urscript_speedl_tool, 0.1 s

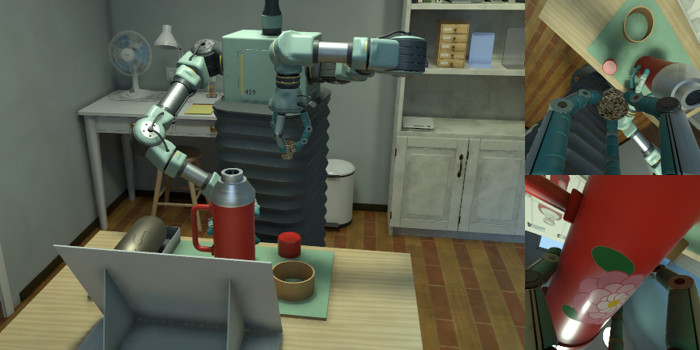R -58 653 1297, 24 0 -97, 97 1 24, 107, tips 0 -82 144, 37 34 146, -40 34 148. L 58 453 1368, -1 100 0, -42 -1 -91, 36, tips 0 27 145, 22 -13 146, -23 -14 146. Base. Camera 778, 0 36 93, 100 1 0

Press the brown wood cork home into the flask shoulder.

speedl(in_tool([0.000, 0.000, 0.000, 0.00, 0.00, 0.00]), a=5) # right
rq_move(90) # right
set_thumb([0.000, 0.000, 0.000]) # right
set_index([0.000, 0.000, 0.000]) # right
set_middle([0.000, 0.000, 0.000]) # right
speedl(in_tool([-0.122, 0.196, -0.006, 0.00, 0.00, 0.00]), a=5) # left
rq_move(216) # left
set_thumb([0.000, 0.000, 0.000]) # left
set_index([0.000, 0.000, 0.000]) # left
set_middle([0.000, 0.000, 0.000]) # left
set_base([0.000, 0.000, 0.00])
